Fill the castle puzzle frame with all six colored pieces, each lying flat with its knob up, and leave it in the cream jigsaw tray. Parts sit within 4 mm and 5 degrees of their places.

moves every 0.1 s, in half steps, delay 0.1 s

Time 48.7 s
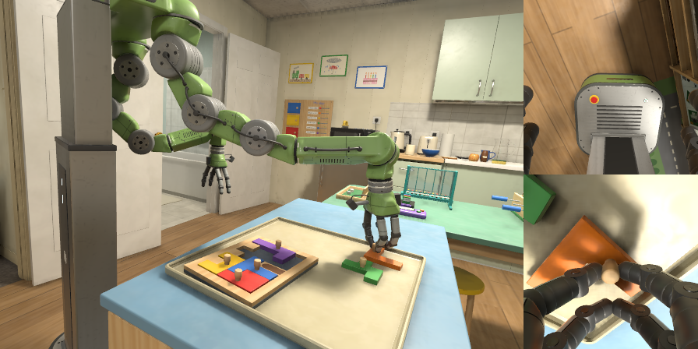C509 R586572432517598502486500599009t518487646i518513646m482507646r482496646e499507448 L454570558500600500566500425126t518574647i518426647m482426647r482574647e382524539

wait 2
R497484500
R497468500
R494450501500498500500
R488440499500494500500
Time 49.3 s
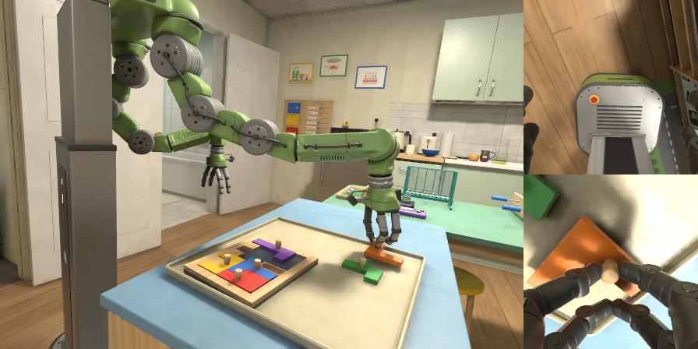C509 R586568432518598502486500599009t518487646i518513646m482507646r482496646e499507448 L454570558500600500566500425126t518574647i518426647m482426647r482574647e382524539

R472444491500482500500
R449458484499468502500
R421478475500452503500
R400492469502440501500
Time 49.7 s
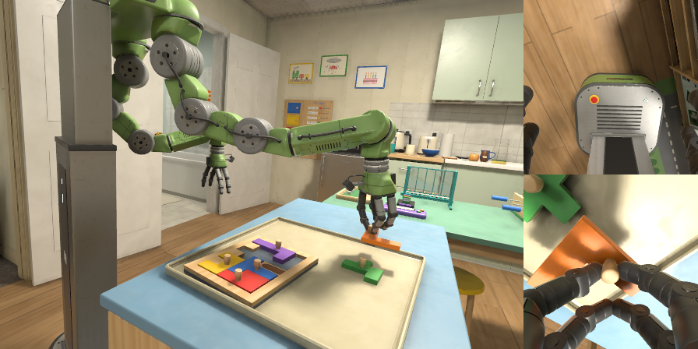C509 R578558430517598505470501595009t518487646i518513646m482507646r482496646e495506447 L454570559500600500566500425126t518574647i518426647m482426647r482574647e382524539

R388500465502432501500
R384500464499428502500
R382498463499428502500
R381500462500428503500
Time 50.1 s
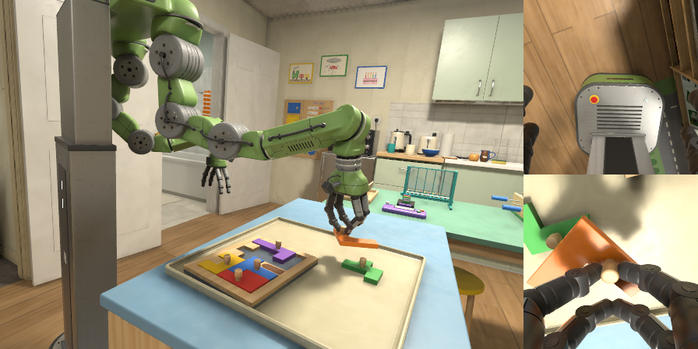C509 R555558423513598512429501570009t518487646i518513646m482507646r482496646e479511445 L454570558500600500566500425126t518574647i518426647m482426647r482574647e382524539

R380500459500426503500
R380500459500426503500
R382500460499430504500
R386500461499432504500
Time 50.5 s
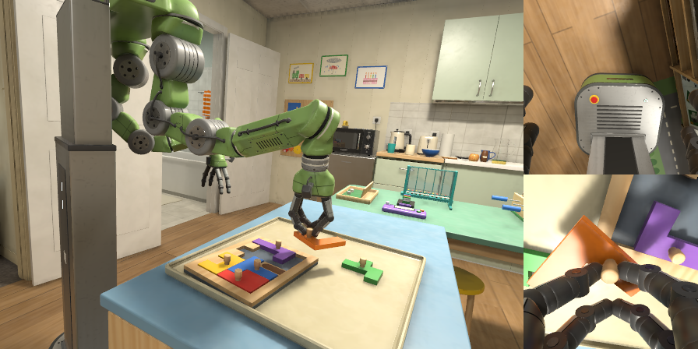C509 R531557415506598517403502525009t518487646i518513646m482507646r482496646e465510445 L454570558500600500566500425126t518574647i518426647m482426647r482574647e382524539

R407506467500444503500e464496505
R429516474500458503500e476518502 Le498494499
R456526485500474503500
R480530493
